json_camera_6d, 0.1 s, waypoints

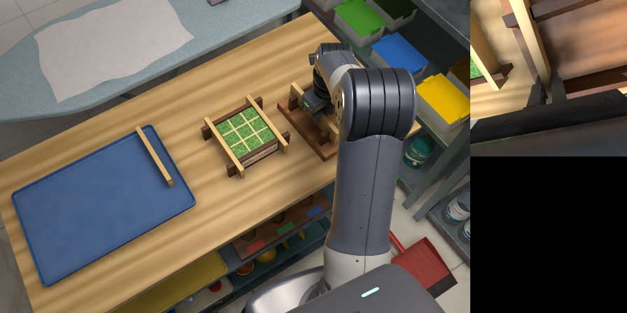R 218 -100 1094, 5 46 88, 83 -51 22, 12. Base. Camera 1009, -5 -47 -88
{"arm": {"position": [0.218, -0.100, 1.094], "rotation": [-0.551, -0.727, 0.410, 0.833, -0.506, 0.223], "gripper": 0.012}, "base": [0.000, 0.000, 0.000]}

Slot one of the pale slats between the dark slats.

{"arm": {"position": [0.219, -0.092, 1.107], "rotation": [-0.544, -0.725, 0.423, 0.838, -0.500, 0.221], "gripper": 0.000}, "base": [0.000, 0.001, 0.000]}
